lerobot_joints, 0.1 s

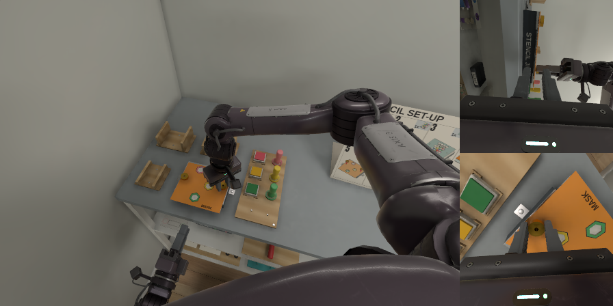R joints 75 28 -98 87 -74 -12 134, 471 -112 913, 0 0 -100, -24 97 0, 25. L joints -23 30 -43 94 20 31 104, 367 45 893, 83 -56 1, -1 1 100, 18. Torso joints 849. Base. Head -18 52. Camera 126 -23 1553, 58 -19 -79, -31 -95 0
{"right_j1.pos": 75.1, "right_j2.pos": 28.5, "right_j3.pos": -98.0, "right_j4.pos": 87.3, "right_j5.pos": -74.2, "right_j6.pos": -12.5, "right_j7.pos": 134.4, "right_grip.pos": 23, "left_j1.pos": -23.0, "left_j2.pos": 29.6, "left_j3.pos": -43.5, "left_j4.pos": 94.4, "left_j5.pos": 19.8, "left_j6.pos": 30.6, "left_j7.pos": 103.6, "left_grip.pos": 17, "t1.pos": 848.8, "forward.pos": 0.0, "left.pos": 0.0, "turn_left.pos": 0.0, "pan.pos": -18.0, "tilt.pos": 52.1}

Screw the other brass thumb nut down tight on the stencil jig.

{"right_j1.pos": 72.3, "right_j2.pos": 28.7, "right_j3.pos": -93.9, "right_j4.pos": 86.5, "right_j5.pos": -76.5, "right_j6.pos": -14.9, "right_j7.pos": 160.0, "right_grip.pos": 32, "left_j1.pos": -22.9, "left_j2.pos": 29.4, "left_j3.pos": -43.5, "left_j4.pos": 94.0, "left_j5.pos": 19.8, "left_j6.pos": 30.8, "left_j7.pos": 103.6, "left_grip.pos": 17, "t1.pos": 850.2, "forward.pos": 0.1, "left.pos": 0.0, "turn_left.pos": 0.0, "pan.pos": -18.0, "tilt.pos": 52.1}
